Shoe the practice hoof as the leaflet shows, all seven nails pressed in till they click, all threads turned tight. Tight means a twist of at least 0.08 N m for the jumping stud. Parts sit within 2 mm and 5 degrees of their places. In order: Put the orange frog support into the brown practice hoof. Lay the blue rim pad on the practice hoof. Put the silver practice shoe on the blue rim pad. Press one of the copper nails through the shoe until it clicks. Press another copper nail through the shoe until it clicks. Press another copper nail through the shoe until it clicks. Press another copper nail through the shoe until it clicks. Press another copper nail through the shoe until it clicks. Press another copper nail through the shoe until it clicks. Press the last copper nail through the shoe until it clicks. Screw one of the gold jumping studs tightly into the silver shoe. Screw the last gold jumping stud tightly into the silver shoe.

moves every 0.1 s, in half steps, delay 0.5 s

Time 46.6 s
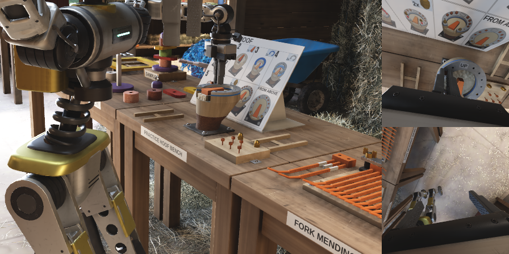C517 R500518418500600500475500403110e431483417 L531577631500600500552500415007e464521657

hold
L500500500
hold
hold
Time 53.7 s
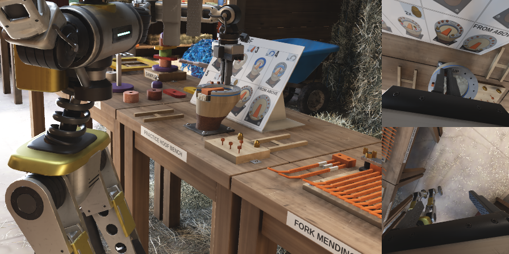C517 R500517418500600500475500403110e431483417 L537577630501600500552500415007e470523657

hold
L502498499500500500510
L502498499500500500506
hold
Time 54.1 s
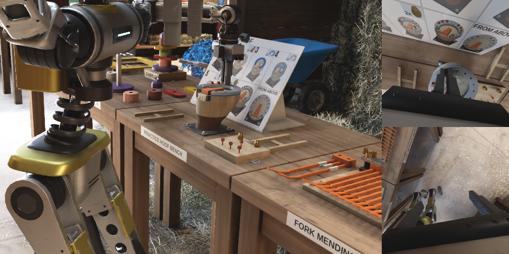C517 R500517418500600500475500403110e431483417 L537577630500600500552500415007e470523657

hold
hold
hold
L499480498500500500509
L498460491
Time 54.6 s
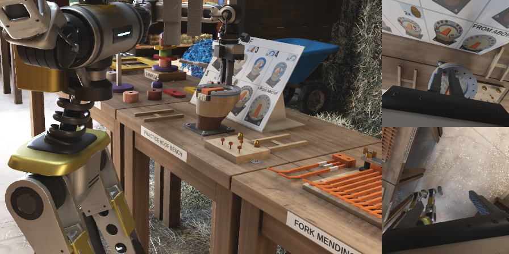C517 R500517418500600500475500403110e431483417 L537577630500600500552500414013e470523657

L496454460
L493460424
L491482398
L489502383
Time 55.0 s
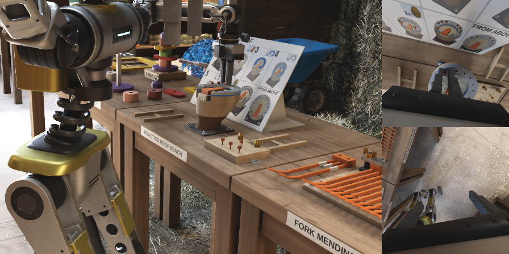C517 R500517418500600500475500403110e431483417 L537575630500600500552500415022e470523657

L489514379
L489520379
L489520379
L488522382e604526448
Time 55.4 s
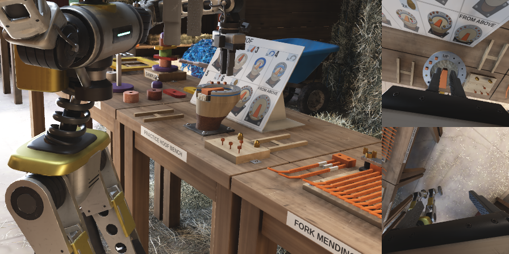C517 R500517418500600500475500403110e431483417 L536567615500600500552500414022e478524656

L488532385e602524435
L490544391e592528430
L491568408
L493588429
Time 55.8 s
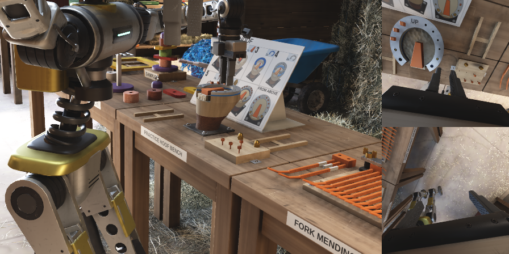C517 R500517418500600500475500403110e431483417 L533571588500600501552501414022e499529650

L497590457
L498582481
L499562496
L500540500
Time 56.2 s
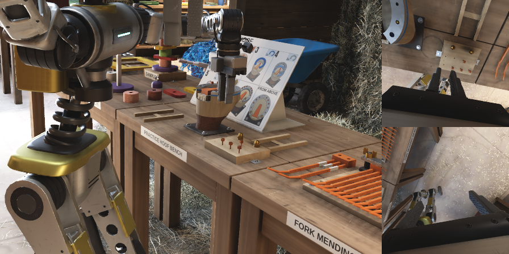C517 R500517418500600500475500403110e431483417 L531581565500600501552501414022e519536635

L501520502
hold
hold
hold
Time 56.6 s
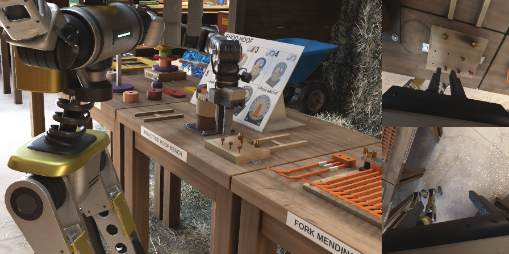C517 R500517418500600500475500403110e431483417 L530599559499600500552501415022e521544630

L500500500500500500478
hold
hold
hold
